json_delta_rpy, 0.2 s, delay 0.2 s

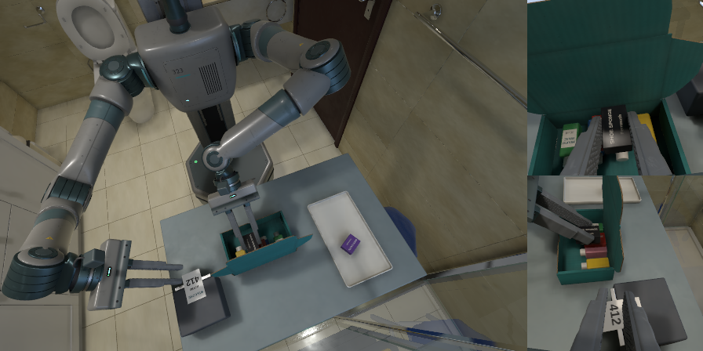R 751 -215 171, 18 65 -74, 96 -27 0, 20. L 724 -22 95, 74 1 -67, 1 -100 0, 33. Base. Camera 903 -8 797, -46 12 -88, 35 93 -6

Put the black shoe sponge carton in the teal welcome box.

{"right": {"position": {"x": -0.1, "y": 0.4, "z": 0.2}}, "left": {"position": {"x": 0.2, "y": -0.3, "z": 0.4}, "grip": 0.23}}
